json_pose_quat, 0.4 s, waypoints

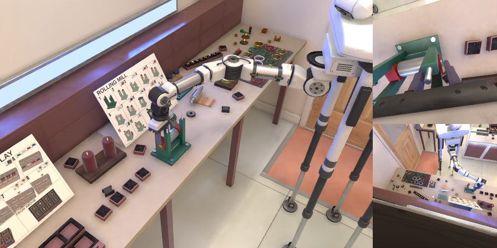R 847 273 124, -2 0 -100, 37 93 -1, 42. Base. Camera 518 1251 1110, 17 -73 -66, -97 -22 0
{"arm": {"position": [0.847, 0.273, 0.124], "rotation": [0.009, -0.189, -0.982, 0.002], "gripper": 0.042}, "base": [0.000, 0.000, 0.000]}

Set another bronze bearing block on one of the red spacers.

{"arm": {"position": [0.846, 0.273, 0.281], "rotation": [0.005, -0.189, -0.982, 0.001]}}
